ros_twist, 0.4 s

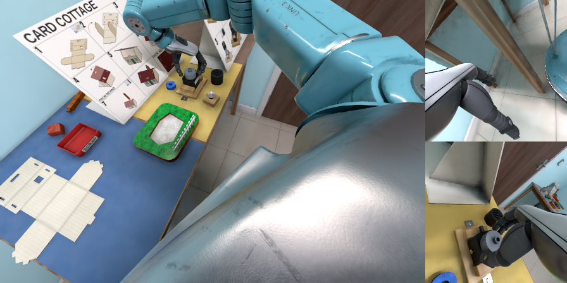R 583 -329 854, 0 0 -100, -50 -87 0, 55, tips 15 12 124, 21 81 126, 4 81 125. L 108 347 507, 0 0 -100, -94 34 0, 96, tips 15 12 123, 21 -106 124, 4 -106 125. Base. Camera 161 -44 1235, 34 -32 -89, -69 -72 0

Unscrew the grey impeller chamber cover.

right_twist: {linear: {x: 0.000, y: 0.000, z: 0.000}, angular: {x: 0.00, y: 0.00, z: 0.00}}
right_gripper: {position: 0.044}
right_thumb: {thumb_x: 0.000, thumb_y: 0.014, thumb_z: 0.000}
right_index: {index_x: 0.000, index_y: -0.012, index_z: 0.000}
right_middle: {middle_x: 0.000, middle_y: -0.013, middle_z: 0.000}
left_twist: {linear: {x: 0.000, y: 0.000, z: 0.000}, angular: {x: 0.00, y: 0.00, z: 0.00}}
left_gripper: {position: 0.096}
left_thumb: {thumb_x: 0.000, thumb_y: 0.000, thumb_z: 0.000}
left_index: {index_x: 0.000, index_y: 0.000, index_z: 0.000}
left_middle: {middle_x: 0.000, middle_y: 0.000, middle_z: 0.000}
cmd_vel: {linear: {x: 0.000, y: 0.000}, angular: {z: 0.000}}
